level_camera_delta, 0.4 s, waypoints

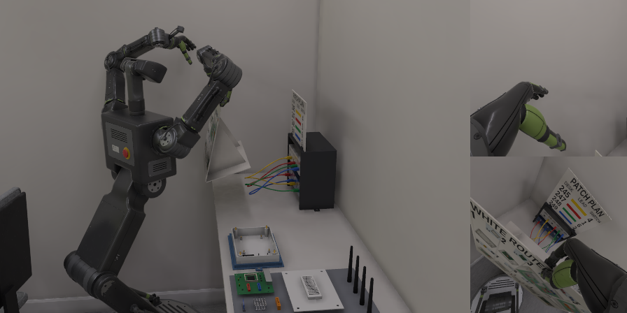R -79 450 2052, -26 96 -6, 94 27 21, 0, tips 16 36 124, 21 49 125, 8 48 124, -12 46 120, -28 48 109. L -204 259 2273, 55 75 37, -7 48 -87, 96, tips 15 12 123, 21 -106 124, 4 -107 126, -13 -107 122, -28 -104 102. Base. Camera 905, -1 32 95, 100 2 0

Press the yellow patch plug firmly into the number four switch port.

R470560550500501500500t500528488i498483492m497491494r500498499l500500500 L500500500500500500500t500500500i500501500m500500500r500500500l500500500 B500500500
